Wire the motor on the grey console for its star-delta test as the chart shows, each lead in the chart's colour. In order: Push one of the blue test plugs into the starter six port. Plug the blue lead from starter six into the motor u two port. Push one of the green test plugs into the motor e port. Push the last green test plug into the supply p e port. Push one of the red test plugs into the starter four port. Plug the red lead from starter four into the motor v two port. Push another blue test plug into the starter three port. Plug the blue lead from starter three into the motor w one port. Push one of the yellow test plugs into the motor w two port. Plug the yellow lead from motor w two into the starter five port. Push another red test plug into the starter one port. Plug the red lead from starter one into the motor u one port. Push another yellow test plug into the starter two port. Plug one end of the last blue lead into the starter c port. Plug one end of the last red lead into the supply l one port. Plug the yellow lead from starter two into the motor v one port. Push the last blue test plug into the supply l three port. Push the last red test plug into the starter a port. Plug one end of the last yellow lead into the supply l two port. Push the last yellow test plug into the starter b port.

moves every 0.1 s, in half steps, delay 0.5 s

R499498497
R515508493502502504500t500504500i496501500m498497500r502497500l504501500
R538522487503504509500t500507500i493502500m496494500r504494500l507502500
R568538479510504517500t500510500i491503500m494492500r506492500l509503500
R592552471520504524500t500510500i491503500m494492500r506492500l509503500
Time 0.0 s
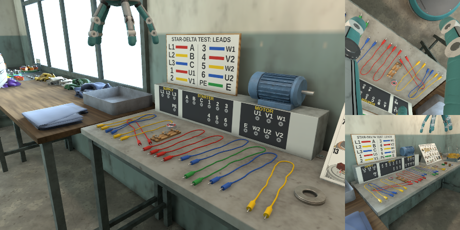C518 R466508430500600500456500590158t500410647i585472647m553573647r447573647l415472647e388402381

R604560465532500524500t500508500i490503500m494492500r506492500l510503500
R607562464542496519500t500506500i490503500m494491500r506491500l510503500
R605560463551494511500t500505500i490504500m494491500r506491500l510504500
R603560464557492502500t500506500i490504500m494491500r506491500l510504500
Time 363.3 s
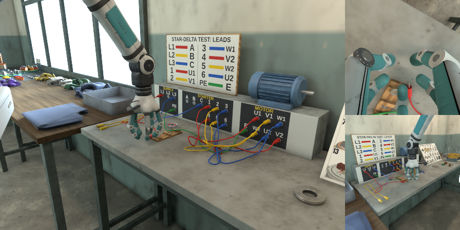C518 R474592467501600500472500596046t500469647i530491647m518525647r482525647l471490647e425452420

R496466509t500505500i494502499m497495499r503495499l505502499
R498480503499500502500t500501500i497500499m499498499r501499499l502501499
R500492500t500507497i489503495m493491495r507491495l511504495
Rt500501500i498500500m499499500r501499500l501500500
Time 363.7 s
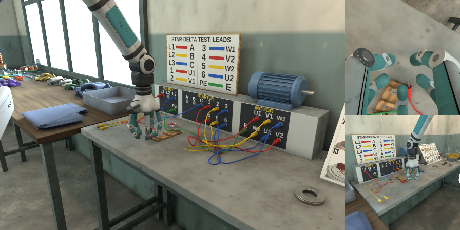C518 R474590468500600500472500596046t500469647i529491647m518525647r482525647l471490647e425452420

Rt500504499i495502498m497496498r503496498l504501498
R498494496t500511495i485505492m491488492r509488492l514505492
R498472492t500499501i502500501m501502501r499502501l498499501
R499446487503500499500t500504498i494502497m496495497r504495497l506502497
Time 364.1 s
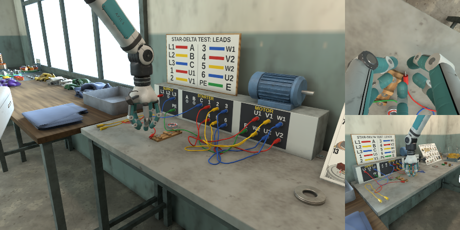C518 R473584470500600500472500596034t500475647i523493647m514520647r485520646l477492646e422449418

R496418481502500501500t500494503i510497505m506508505r494508505l491497505
R497400476499500502500t500496502l493498504
R498392474
R497396476497500501500
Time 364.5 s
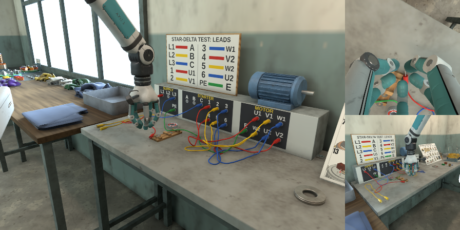C518 R473583470500600499472500596019t500481644i515495643m509513643r490513643l484495643e422449418

R496416481
R497442486500500500500
R498470492
hold
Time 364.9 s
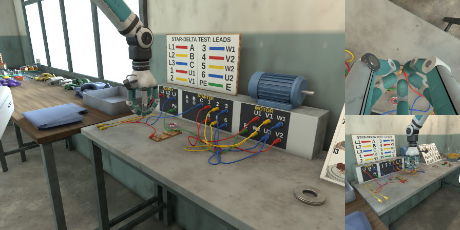C518 R473567467500600500472500596024t500479645i518494645m511516645r489516645l482494645e416441411

hold
hold
R503514514t500502500i499500500m500499500l502501500
R506532531t500505500i496501500m498496500r502497500l505502500
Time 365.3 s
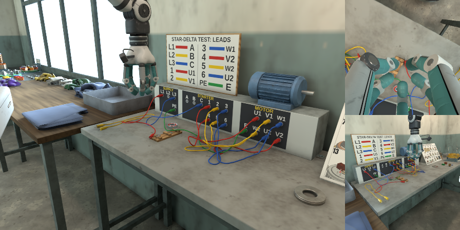C518 R472549463500600500472500596029t500477647i521493646m513518646r487518646l479493647e408434403

R509548547
R509556554t500505500i495501500m497496500r502497500l505502499
R510558556t500505500i495502500m497496500r502497500l506502499
R510558556t500505500i495502500m497497500r502497500l505501500
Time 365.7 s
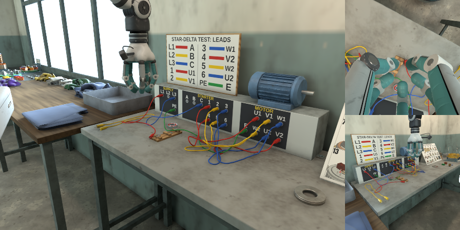C518 R472548463500600499472500596029t500477647i521493646m513518646r487518646l479493647e408434402

R509558557503500499500t500505500i495502500m497496500r503497500l504501500
R509560557t500505500i495502500m497496500r503496500l505501500
R509558557t500505500i495502500m497496500l505501500
R510558556t500506500i494502500m497496500r503496500l505501500
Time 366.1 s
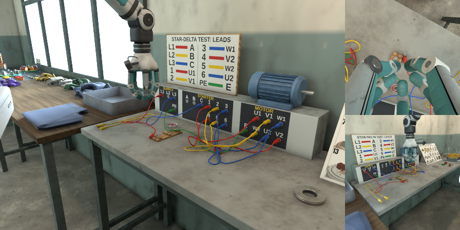C518 R474558472499600499472501596021t500482647i517494647m511515646r488516646l483495647e414440411

R510560556t500506499i492502501m497495499r503496500l507502501
R510562553t500506499m496493501r503495500l508502501
R506566541t500506498m495493501r504494499
R504566527i493502498r505492501
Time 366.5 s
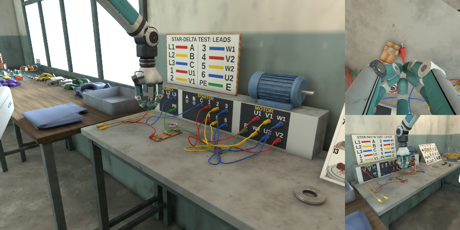C518 R476572486499600500472500596011t500488647i512496647m508511647r491513646l488496647e421451422

R501552513t500508496i490503496m495492496r506492498l509502496
R501534503t500509496i489503495m494490495r505493494l511503495
R499520497m494491495
R499516497t500508496l509503496
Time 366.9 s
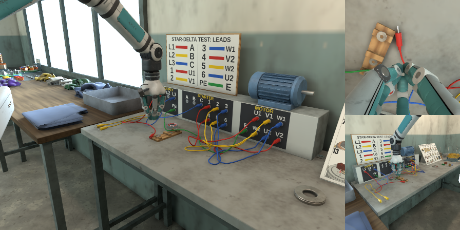C518 R479586498499600499472500596007t500490649i510497651m506509649r493511648l490498651e426465433

R499508497i491503496m494492496l508503496
Rt500512493i485505492m491487492r508489492l515504492
Rt500518489i475508486m485479486r513481486l524507486
Rt500523486i468510479m482473479r517476480l531508480
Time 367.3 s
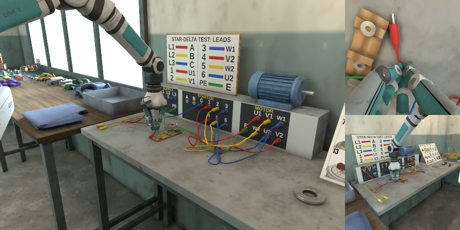C518 R479598503499600500472500596005t500490649i509497652m505508651r493510651l492498651e428475437

hold
R498500496r515476481
R498502496l528507482
hold
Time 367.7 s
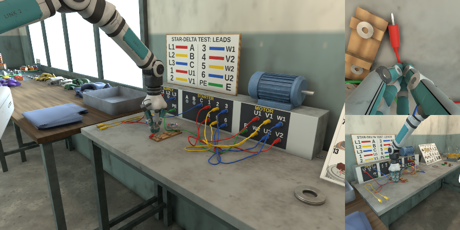C518 R479600503499600500472500596005t500491649i509497651m504508651r493511649l493499650e429476438

R499504497
R493504500
R485504504
R473504511
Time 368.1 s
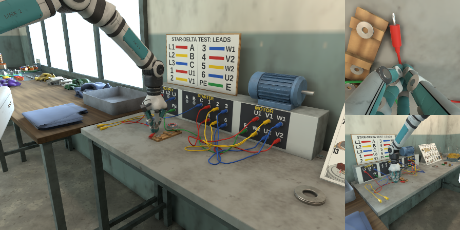C518 R479600502500600500472500596003t500492649i508498651m504507651r494511649l495501649e429476438

R465504515
R460504516
R460504516
R460504516
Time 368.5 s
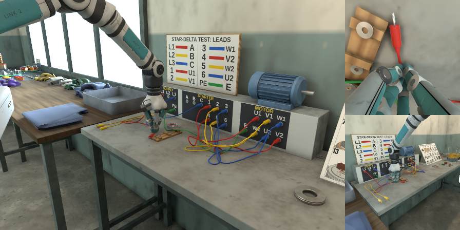C518 R479600503500600500472500596003t500492649i508498651m504507651r494511649l495501649e429476438

R458504515
R463504511
R472504510
R481504504
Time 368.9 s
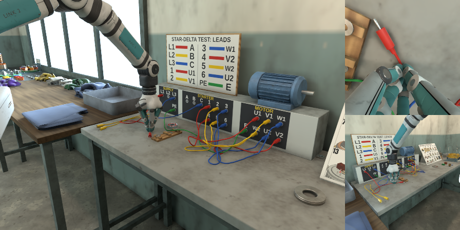C518 R473600506500600500472500596003t500492649i508498651m504507651r494511649l495500649e426475440

R490504500
hold
hold
R495488497t500521487i470509481m483474481r515477482l527507483
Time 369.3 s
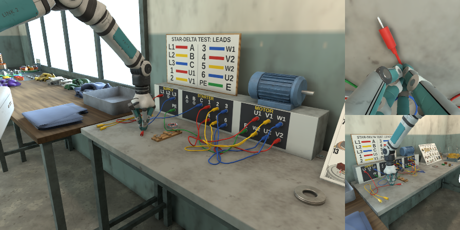C518 R466600509500600500472500596003t500492649i508498651m504507651r494511649l495500649e422474442

R496470495t500512491i481506488m490484488r509485488l516503490
R499448487501506498500t500496496i500499495m501500494r499498495l494496499
R500436476504514498500t500487498i513495496m509511497r493507498l484493498
R499442458503520499500t500488499i514496497m509511497r493507499l482493499
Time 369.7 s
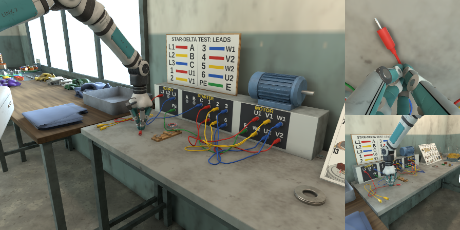C518 R464600510500600500472500596003t500492649i508498651m504507651r494511649l495500649e421474442

R500458447499522502500i511497498l487495498
R499474451497518501500
R499486463497512501500
R500494478
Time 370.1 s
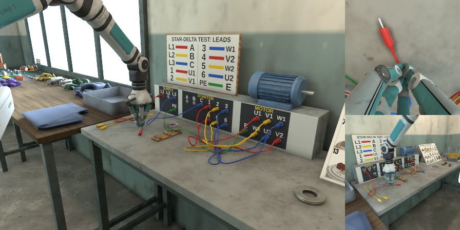C518 R463594510500600500474500597006t500490648i509497651m504508650r493511648l494499650e420470440

R501498491499502502500
hold
hold
R500526490500510500500
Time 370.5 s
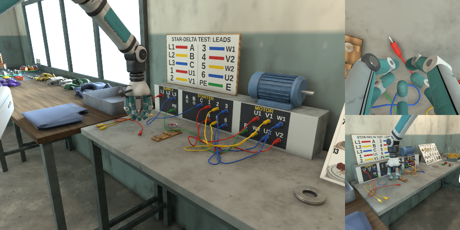C518 R463585500500600501488499599028t500478647i521493647m513518647r487518647l480493647e418459433

R501552484501518498500
R503560485501514498500m500500499
R501552491500508500500
R499542494500504500500
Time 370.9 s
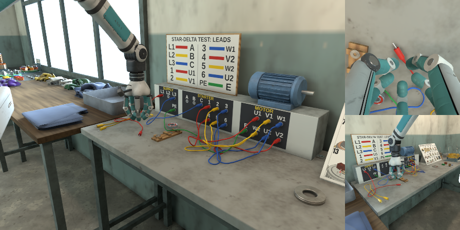C518 R464585498500600500491500600029t500478647i521493647m513519647r487518647l479493647e418458432

R499530494
R499516497
hold
hold
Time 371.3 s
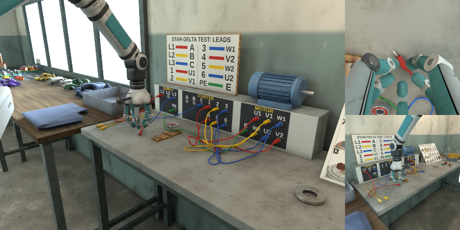C518 R464594495500600500500500600029t500478647i521493647m513519647r487518647l479493647e421462434

R498494499t500501500i499500500r501500500l501501500
R499486497t500504500i496501500m498497500r503497500l504502500
R499484497t500505500i495502500r503496500l505502500
R498484496t500505500i495502500m497496500r503496500l505502500
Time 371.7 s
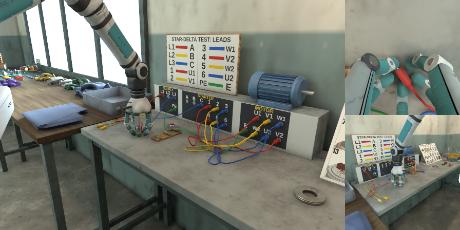C518 R464601495500600500502500600029t500478647i521493647m513518646r486518647l479493647e422466436

Rt500500499i495502500m500501500r500500499l506502500
R499494497i495502500l506502500
Rt500499500i495502500l506502500
Ri494502500l506502499
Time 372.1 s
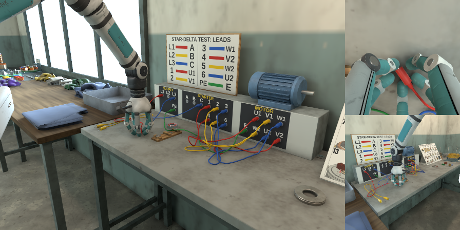C518 R464600495500600500502500600028t500479647i520493647m513518646r487518647l480494647e422465436

Rt500501500i497501498m498497499r502498499l504501498
Rt500502499i496501497m497496498l504501497
hold
Rt500501499r502498499
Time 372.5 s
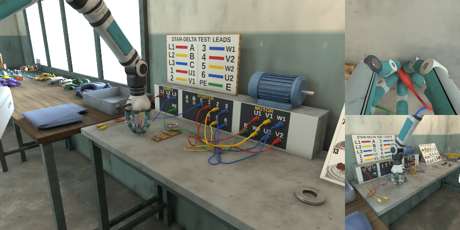C518 R464598495500600500502500600025t500481646i515495647m513517647r488516647l486496647e422464435

R500496500t500501499i495501497m497497498r503497498l506501497
R500496507t500505497i489503493m494492495r506492495l512503493
R498496513t500510495i483505489m490487491r510487491l518505488
R499496516t500511494i481505487m489486490r511487490l520506486
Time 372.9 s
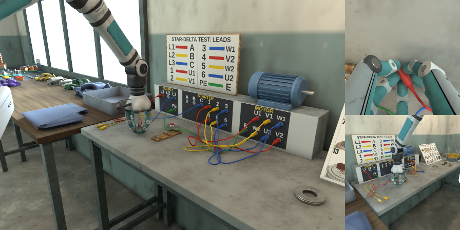C518 R464598495500600500502500600024t500481646i513496647m512517647r488516646l488497648e422464435

R498496513m490489492r510489492l520505487
R498496506t500505497i482505489m491490493l518505488
R500498500
hold
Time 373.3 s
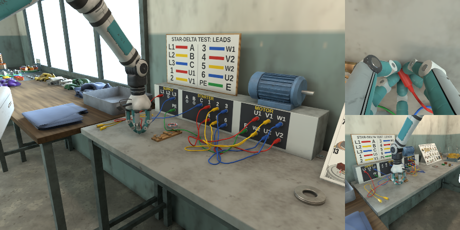C518 R464598496500600500502500600020t500483645i513497646m511515645r489514645l489497647e422464435

hold
Rt500507496i479506485m489487490r511488490l522507485
R498494499t500514490i470509475m483480480r517480481l531510474
R499476502t500515489i469510473m482479479r517479479l532510472
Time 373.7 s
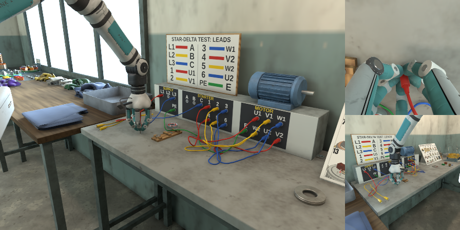C518 R464597499500600500502500600010t500489642i511497645m510511643r491510643l490497646e421466436

R501458503i469510473
R501452503r517480480
R498456503
R499474502
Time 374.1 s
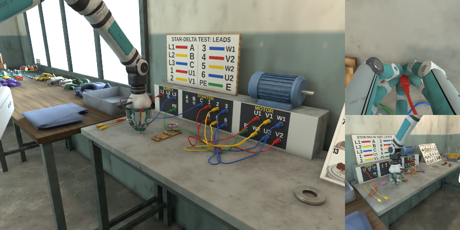C518 R464598499500600500502500600010t500489642i511497645m510510644r491510643l490497646e421466437

R500490500
hold
hold
R502476482497492493500
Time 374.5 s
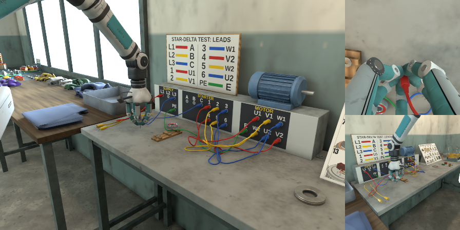C518 R464591500500600500502500600008t500491641i511497645m510510643r491509643l491497645e420462435

R506454470490480486500
R511442466482460473500
R516440470474444460500
R523444484468434454500
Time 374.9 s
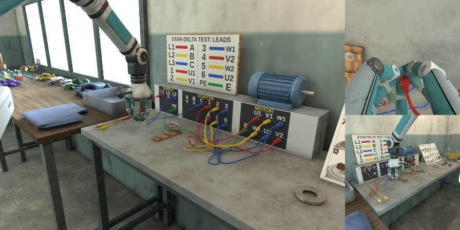C518 R464587500500600500502500600008t500491641i511497645m510510643r491509643l491497645e419461434

R530454501465430452500
R535470519463428451500
R535482531463428451500t500513491r518480480
R531492536461428451500
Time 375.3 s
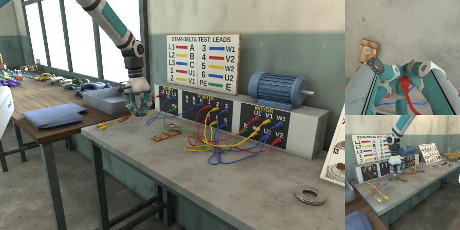C518 R466580495512599494486508599008t500491641i511497645m510510643r491509643l491497645e415455431

R530498538460430453500
R530504538458430455500
R530506538460428456500
R531508540462430457500
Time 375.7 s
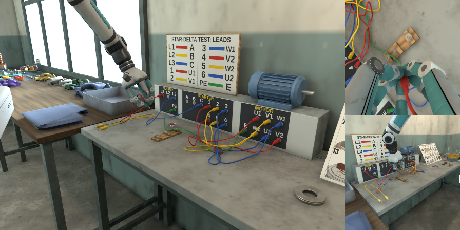C518 R474570495550585487448542575008t500491641i510497645m510510643r491509643l491497645e407452432

R533510540463432458500
R539514542467434460500
R544518542470436462500
R550522547474438463500
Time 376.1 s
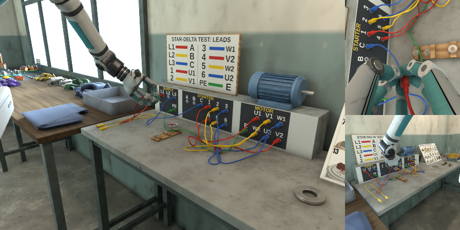C518 R482568504580560500442578525008t500491641i510497645m510510643r491509643l491497645e405457438

R562530555477440463500
R564536551484454470500
R552534538494476484500
R533522523
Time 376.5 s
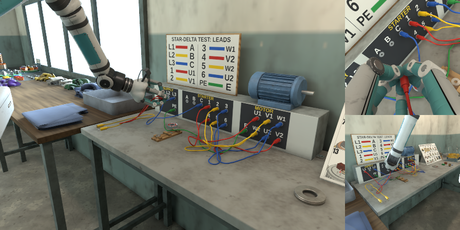C518 R490570514588537530469592476008t500491641i510497645m510510643r491509643l491497645e410463441

R513508509
hold
hold
hold
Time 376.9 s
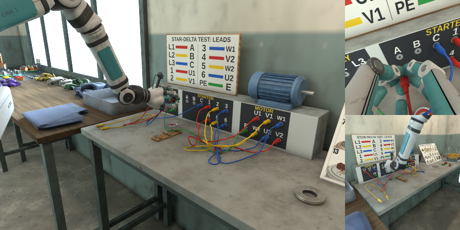C518 R503576527577524559507589455008t500491641i510497645m510510643r491509643l491497645e423476442

R501498498
R505498503
R507500505
R507500505
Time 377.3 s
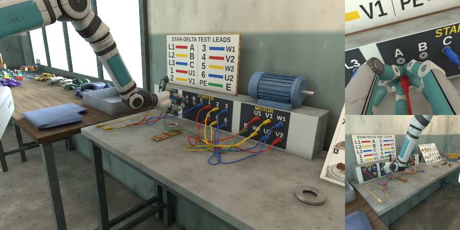C518 R507579531576522562510589455008t500491641i510497645m510510643r491509643l491497645e426482443

R507498505
R508496506
R508496506
R507496505
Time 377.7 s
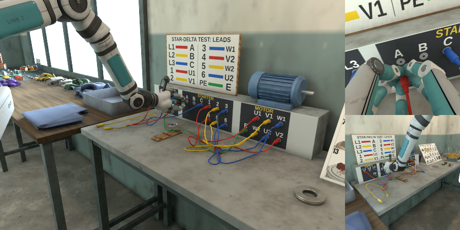C518 R508579531576522562510589455008t500491641i510497645m510510643r491509643l491497645e426482443

R507498505
R508498506
R510498507
R512498508
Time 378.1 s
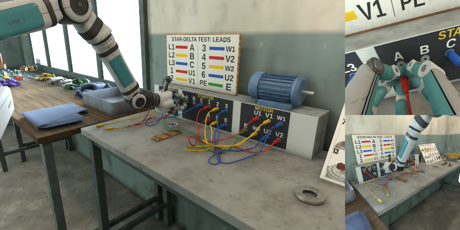C518 R510579533576522562510589455008t500491641i510497645m510510643r491509643l491497645e427484443

R512498508
R512498511
R515498513500500500500
R517498514
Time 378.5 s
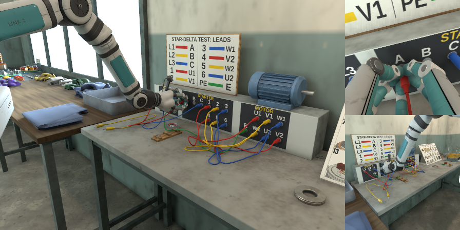C518 R511579534576522562510589455008t500491641i510497645m509510643r491509643l491497645e427485443

R520498516
R503500499
hold
R503500499
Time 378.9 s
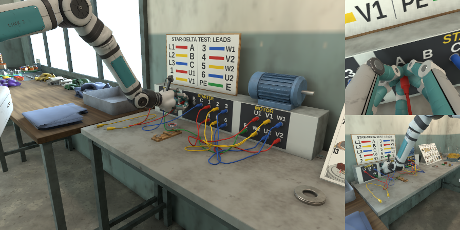C518 R511579535576522561510589455008t500491641i510497645m509510643r491509643l491497645e427486444

hold
hold
hold
R501498498t500511493i471509478m484481483r516481483l529510477
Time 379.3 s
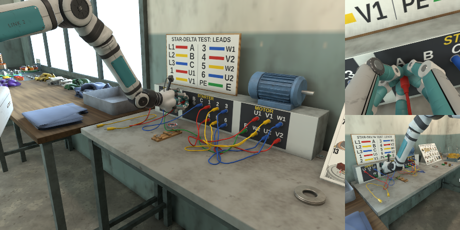C518 R512579535576522562511589455008t500491641i510497645m509510643r491509643l491497645e427487444

R499498494t500506496i478507485m488487489r512487489l522507484
Rt500502499i484505490m492492494r508492494l517506489
R496498495t500500501i487504493m494495496r506495496l514505492
R494498491t500498502i490503495m496497498r505498498l511504494
R491498489t500498502i492503496m497498499r504499499l509503495
R487496484500502500500t500498501m497499499r503499499l509503495
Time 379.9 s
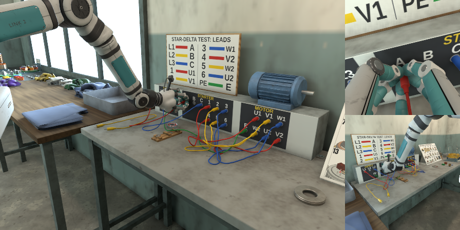C518 R512579535576522562511589455008t500491641i511497645m510510643r491509643l490497645e427486444

R485496483t500498501i493503496m497499499r503500499l508503496
R489498488t500498501i494502497m498500499r502499499l507503496
Rt500497502i495502498m498500500r502500500l507503497
R497498493m499500500l506503497
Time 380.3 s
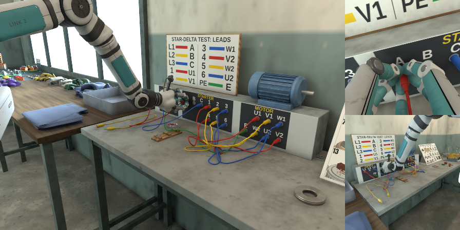C518 R511579535576522562511589455011t500489643i511496646m510511644r490510644l489496647e427485444

Ri496502498
Rl506503497
Ri496502498
R499498497
